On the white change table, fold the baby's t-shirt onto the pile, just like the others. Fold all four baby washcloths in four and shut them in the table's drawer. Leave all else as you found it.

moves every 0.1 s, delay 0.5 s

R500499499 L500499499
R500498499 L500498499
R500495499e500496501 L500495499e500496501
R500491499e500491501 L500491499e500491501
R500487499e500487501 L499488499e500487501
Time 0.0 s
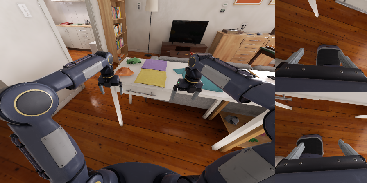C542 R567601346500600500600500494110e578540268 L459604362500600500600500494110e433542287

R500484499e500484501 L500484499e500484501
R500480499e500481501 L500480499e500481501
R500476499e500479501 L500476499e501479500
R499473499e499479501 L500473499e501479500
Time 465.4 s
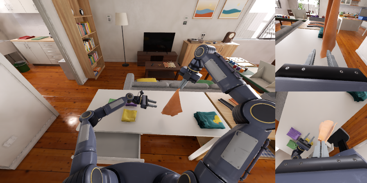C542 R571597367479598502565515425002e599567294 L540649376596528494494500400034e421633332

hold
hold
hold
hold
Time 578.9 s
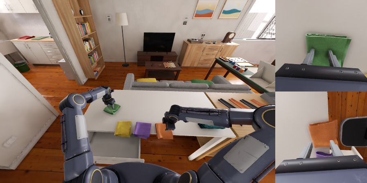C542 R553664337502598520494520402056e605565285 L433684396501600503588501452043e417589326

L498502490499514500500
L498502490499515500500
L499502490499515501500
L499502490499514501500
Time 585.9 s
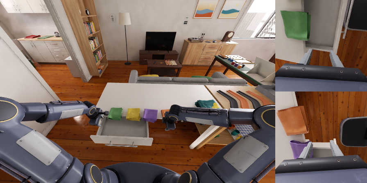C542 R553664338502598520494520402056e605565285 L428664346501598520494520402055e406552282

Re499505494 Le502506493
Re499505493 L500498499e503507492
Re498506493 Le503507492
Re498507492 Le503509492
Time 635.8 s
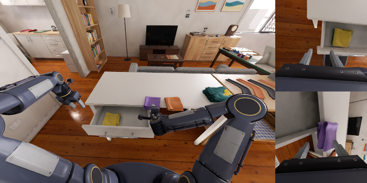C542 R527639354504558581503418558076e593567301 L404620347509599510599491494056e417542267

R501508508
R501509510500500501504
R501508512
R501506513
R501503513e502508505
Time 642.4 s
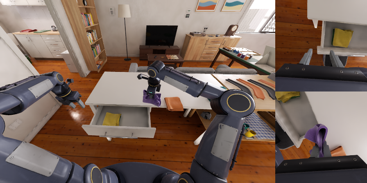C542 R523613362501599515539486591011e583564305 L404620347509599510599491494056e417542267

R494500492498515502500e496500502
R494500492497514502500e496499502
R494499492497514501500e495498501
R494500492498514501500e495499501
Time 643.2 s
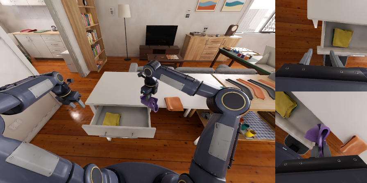C542 R517613356501600505575496566011e578562306 L404620347509599510599491494056e417542267

R495501495498514501500
R495501495498515501500
R495503495499515501500
R496506496500514500500
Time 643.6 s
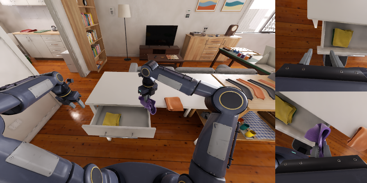C542 R515613353501600502586498550011e577561305 L404620347509599510599491494056e417542267

R496509497500515500500
R496510497500515500500e499502502
R496511497501515500500
R496512497500514500500
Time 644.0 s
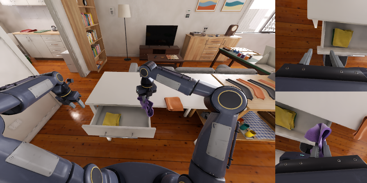C542 R512614351499600499596501528011e575560305 L404620347509599510599491494056e417542267

R497510498500512501500
R498508498500509501500
R499504498500505500500
hold
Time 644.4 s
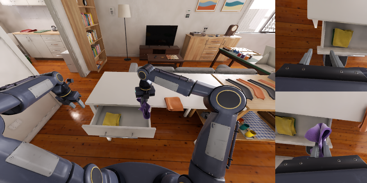C542 R510619350500600500600500507011e574560305 L404620347509599510599491494056e417542267

hold
hold
hold
hold
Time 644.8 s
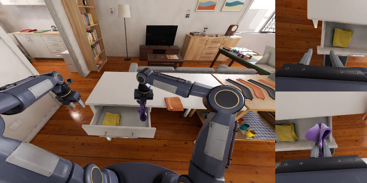C542 R509622350499600499600501494011e573560306 L404620347509599510599491494056e417542267

hold
hold
hold
hold
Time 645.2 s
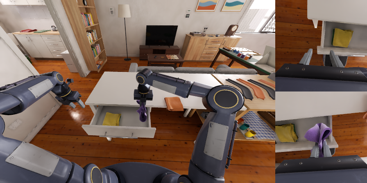C542 R508622350499600499600501494011e573560306 L404620347509599510599491494056e417542267

hold
hold
hold
hold
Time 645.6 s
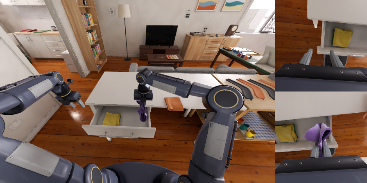C542 R508622350499600499600501494011e573560306 L404620347509599510599491494056e417542267

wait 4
R501503500
R502507500
R502511500
R502513500501501499500
R502514500
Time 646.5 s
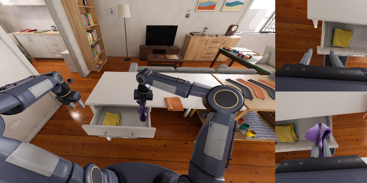C542 R508622350499600499600501494011e573560306 L404620347509599510599491494056e417542267

R501514500
R501514500e501507507
R501515500500501499500
R502515501
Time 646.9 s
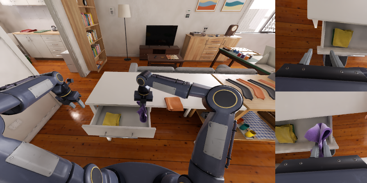C542 R509627350500600500600500494011e574561306 L404620347509599510599491494056e417542267

R501514500
R501514500500500499500
R502515500
R501514500501501499500
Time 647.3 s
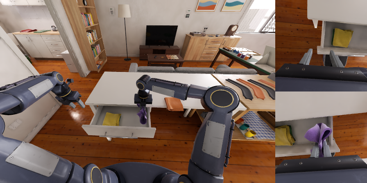C542 R509635351501600500600499494011e574564309 L404620347509599510599491494056e417542267

R501514499
R501514499500501499500
R501514499
R500515499500500498500e498509507
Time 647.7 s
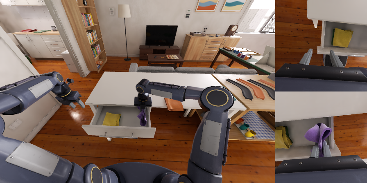C542 R510642351502600500600498494011e573566311 L404620347509599510599491494056e417542267

R501516499500500497500
R501516499500501497500
R500515499500501497500
R499514499500500497500
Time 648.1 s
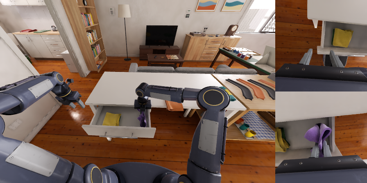C542 R510647351503600500600497494011e572567312 L404620347509599510599491494056e417542267

R498512499500500497500
R497509499500501495500
R495505500501501494500
R491503500500500493500
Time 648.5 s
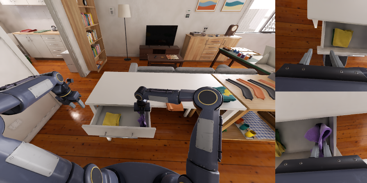C542 R509655351508600500600492494011e570571316 L404620347509599510599491494056e417542267

R487503500500500492500
R486503500500500492500
R486503500500500493500
R487503500500500493500
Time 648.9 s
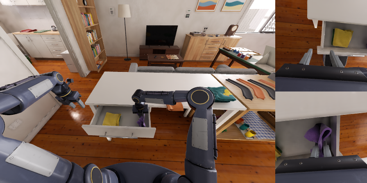C542 R507659352515599500599485494011e565573318 L404620347509599510599491494056e417542267

R488503500500500494500
R488504499500500494500
R489505499500500494500e479512505
R488505500500500494500
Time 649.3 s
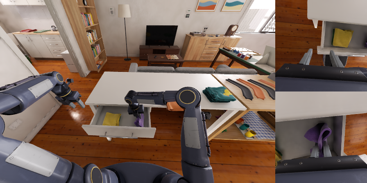C542 R501661352525597499597475494011e553575321 L404620347509599510599491494056e417542267

R488505500500500494500
R488506500500500494500
R488507500500500495500
R492508499500500496500
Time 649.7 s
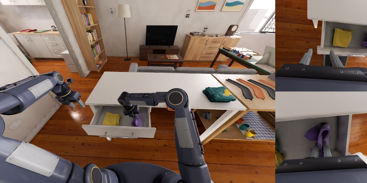C542 R496663352533595499594467495011e544579323 L405620347509599510599491494056e417542267

R496509499500500496500
R501511499500500496500
R503512499500500497500
R505511499500500498500
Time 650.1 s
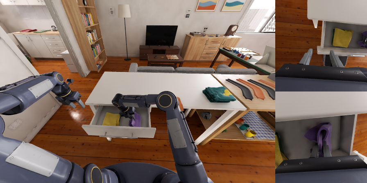C542 R490666353540591498591460495011e534584323 L405620347509599510599491494056e417542267

R506509499500500498500
R505504499
R502501499
R501500499
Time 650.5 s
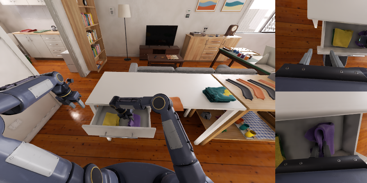C542 R490671353544590498589456495011e530588324 L405620347509599510599491494056e417542267

hold
hold
R500497499500500500519
R500495499
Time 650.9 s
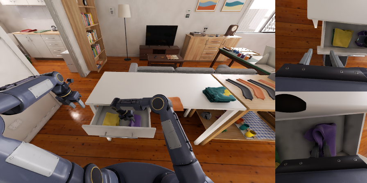C542 R491673353546589498589454495011e530589324 L405620347509599510599491494056e417542267

R498495499
R497495499
R496495499
R495494500
R491489500
R488483500
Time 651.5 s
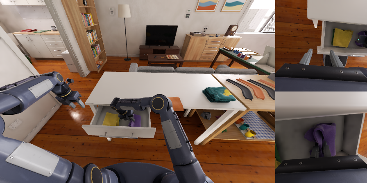C542 R490672352545589498589455495030e529588324 L405620347509599510599491494056e417542267

R487478500e492498496
R489476500
R494484499
hold
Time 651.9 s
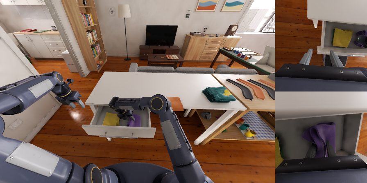C542 R487669353546589498589454495030e527588323 L405620347509599510599491494056e417542267

hold
hold
hold
hold
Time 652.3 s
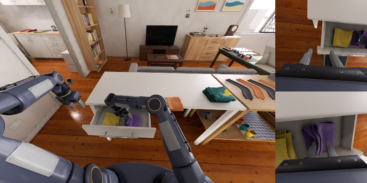C542 R483660353546589498589454495030e524586321 L405620347509599510599491494056e417542267

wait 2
R502489499501499502503
R502478499501497504506
R503469498501496505500
R506464497501495506511
R508463496501494507500
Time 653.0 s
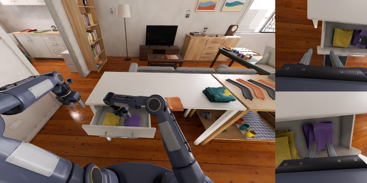C542 R483660353546589498589454495030e524586321 L405620347509599510599491494056e417542267

R510467496501493507504e527479494
R515471495502489505500e531480493
R520474495504486504504
R526475494504486504500
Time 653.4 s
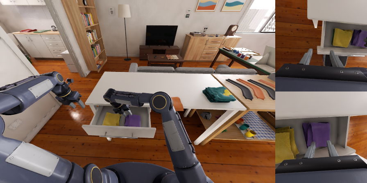C542 R484648352539592502592461500041e531577319 L405620347509599510599491494056e417542267

R531477493504486504504
R533481493504485504500
R534484493504485504503
R534488494504485503500e543488477
